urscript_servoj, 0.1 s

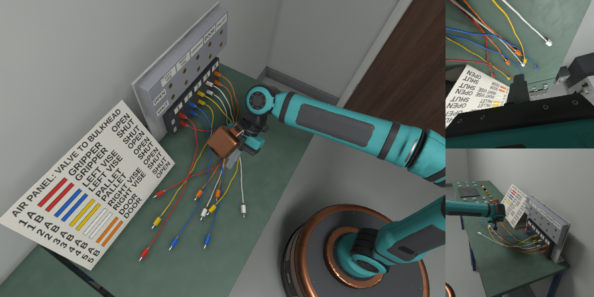R joints -6 -2 103 41 78 -94, 632 201 135, -1 64 -77, -100 -1 0, 0. Camera 429 518 897, 29 -39 -87, -78 -62 2
servoj([-0.1018, -0.0300, 1.8048, 0.7115, 1.3569, -1.6359])
rq_move(255)

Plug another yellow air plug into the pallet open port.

servoj([-0.1094, -0.0295, 1.8091, 0.7121, 1.3488, -1.6331])
rq_move(254)
